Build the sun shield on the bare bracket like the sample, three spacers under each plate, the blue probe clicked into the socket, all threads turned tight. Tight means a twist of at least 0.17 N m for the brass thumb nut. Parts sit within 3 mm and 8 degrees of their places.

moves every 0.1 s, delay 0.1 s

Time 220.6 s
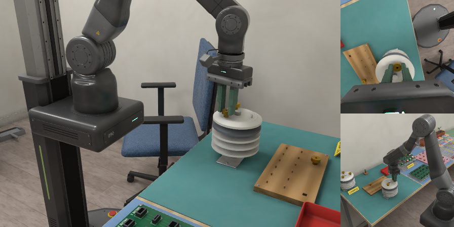C523 R538583447500600500437500578022e485457481

R499500502500557500500
R499500502500553500500
R499500502500533500500
R499499502500512500500
hold
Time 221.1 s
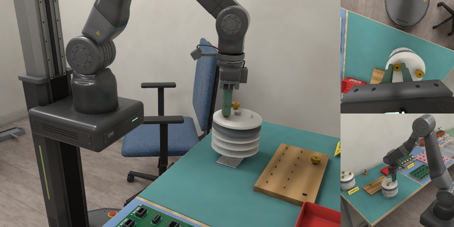C523 R538583447500600500515500599022e485457481

hold
R499499502500499500510
R499499502500499500508
R499499502500497500500
R499499501500491500500
R499500500500473500500
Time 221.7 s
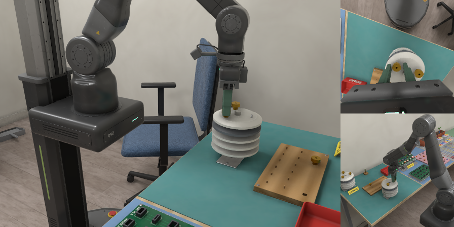C523 R538583448500600500512501599032e485457482

R499500500501454500500
R499499500501445500500
R499499500500443500500
R499499500500443499500
R499500500500443500500
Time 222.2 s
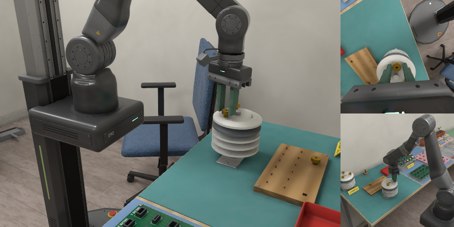C523 R538583448500600500431500572030e485457481

R499500500500443500500
R499499500500443500500
R499499500500443500500
R499499500500443500500
R499500500500443500500
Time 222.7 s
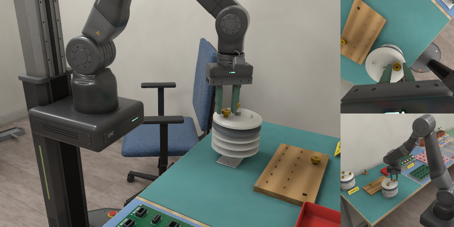C523 R538583447500600500403500475030e485457481

R499499500500444500500
R499499500500444500500
R500499500500443500500
R500500500500443500500
R499500500500443500500
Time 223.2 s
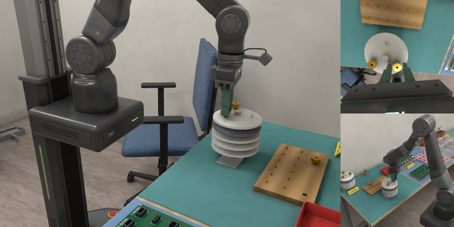C523 R538583447500600500474500403030e485457481

R499499501500443500500
R499499501500443500500
R500499501500443500500
R500500500500443500500
R499500500500443499500
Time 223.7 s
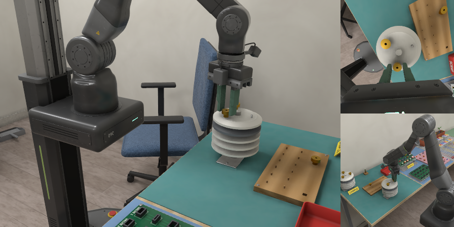C523 R538583448500600500571500430030e485457481

R499499500500443499500
R499499501500443500500
R499499501499443500500
R499499501500443500500
R499499501500444500500
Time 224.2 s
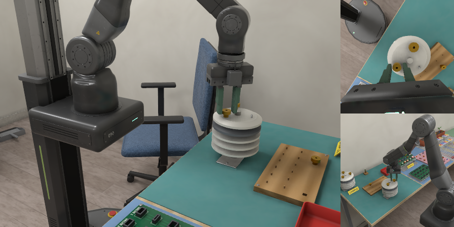C523 R538583448500600500596500528030e485457481

R499500500500444500500
R498500500500447500500
R498499500500466500500
hold
hold
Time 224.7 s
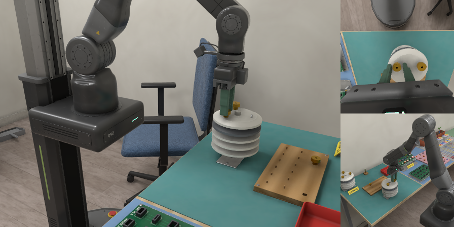C523 R538583448500600500545500589030e485457481

hold
R500500501500500500485
R500500501500501500500
R499500500500503499500
R499499500500508499500
R500499502500526500500
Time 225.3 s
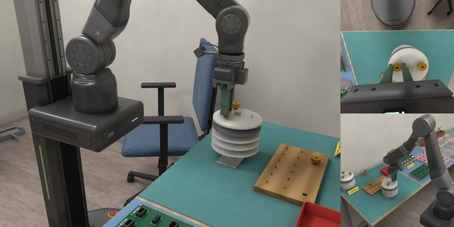C523 R538584447500600500548500588024e485457481

R500499501501546500500
R500499501500555500500
R500499501500557500500
R500499501500557500500
R500500501500557500500
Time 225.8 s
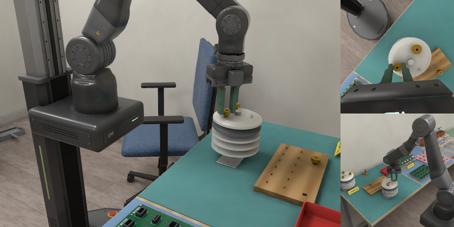C523 R538584447500600500598500520024e485457481

R500500501500557500500
R500500501500557500500
R500500501500557500500
R500500501500557500500
R500500501500557500500
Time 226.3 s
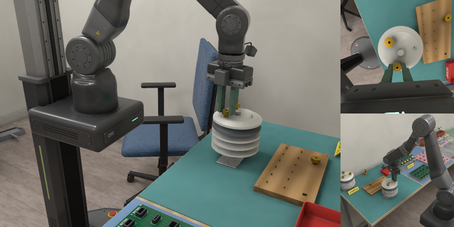C523 R538584447500600500566500425024e485457481

R499500500500558500500
R499500500500558500500
R499500501500557500500
R499500501500556500500
R499500501500557500500
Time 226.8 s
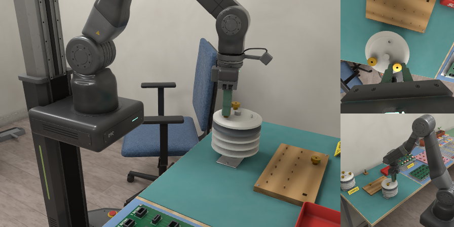C523 R538584447500600500467500406024e485457481

R499500501500557500500
R499500501500557500500
R499500501500557500500
R499500501500557500500
R499500501500557500500
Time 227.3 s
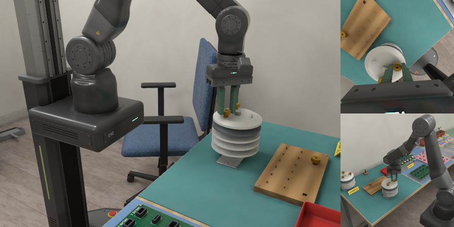C523 R538584447500600500401500483024e485457481

R499500501500556500500
R499500502500556500500
R499500502500557500500
R499500502500557500500
R499500502500557500500
